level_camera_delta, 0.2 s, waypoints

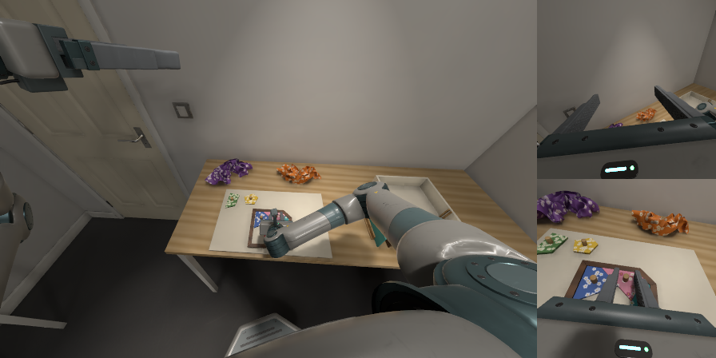R 37 724 455, 4 60 80, 100 1 -5, 35. L -217 80 371, 48 24 84, 87 -2 -49, 128. Camera 1638, 0 73 69, 100 0 0

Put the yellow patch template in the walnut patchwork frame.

R496482503500502500500 L500500500
